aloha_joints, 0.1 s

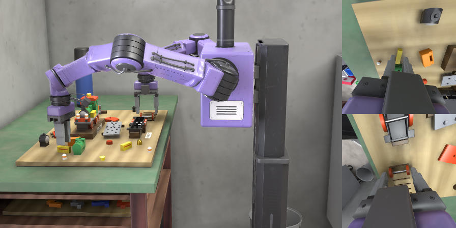R joints 119 74 59 134 -56 -100 -4, 372 -257 60, 0 0 -100, 100 4 0, 66. L joints 116 28 50 79 -37 -83 49, 585 183 63, 0 0 -100, -23 -97 0, 23. Torso joints 706. Base. Camera 53 1684 526, 11 -96 -24, -99 -11 -2
[2.024, 0.485, 0.876, 1.387, -0.646, -1.450, 0.850, 0.25, 2.077, 1.300, 1.035, 2.335, -0.970, -1.748, -0.077, 0.70, 0.706, 0.000, 0.000, 0.000]

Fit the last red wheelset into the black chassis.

[2.024, 0.486, 0.876, 1.388, -0.646, -1.450, 0.850, 0.25, 2.042, 1.295, 1.014, 2.333, -1.035, -1.699, -0.093, 0.70, 0.706, 0.000, 0.000, 0.000]
